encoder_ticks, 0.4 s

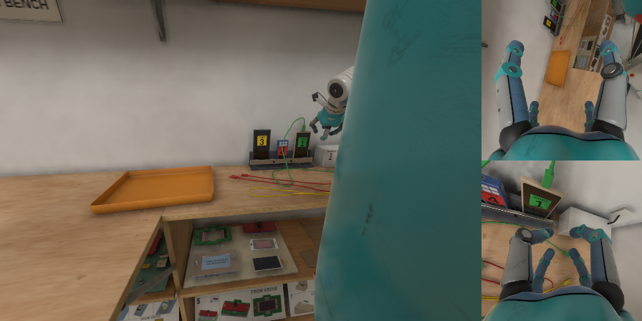R joints -25 46 54 115 26 -91 139, 191 -770 173, 22 -67 -71, -97 -22 -10, 38, tips 0 -26 123, 25 0 123, 0 26 124, -26 0 123. L joints 73 45 -20 122 -77 76 -89, 343 41 443, 6 -83 -55, -100 -2 -9, 126, tips 0 73 123, 73 0 123, 0 -73 123, -73 0 123. Torso joints 467. Base. Head -57 20. Camera 126 -78 281, 51 -79 -34, -84 -54 0
1766,2567,2668,3360,2349,1017,3631,38,0,-26,123,25,0,123,0,26,124,-26,0,123,2876,2559,1819,3432,1171,2917,1035,126,0,73,123,73,0,123,0,-73,123,-73,0,123,467,0,0,2048,1396,2276

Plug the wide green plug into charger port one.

1701,2635,2633,3328,2383,962,3544,38,0,-26,124,25,0,123,0,26,124,-26,0,123,2876,2559,1819,3432,1171,2916,1035,126,0,73,123,73,0,123,0,-73,123,-73,0,123,467,0,0,2048,1396,2276
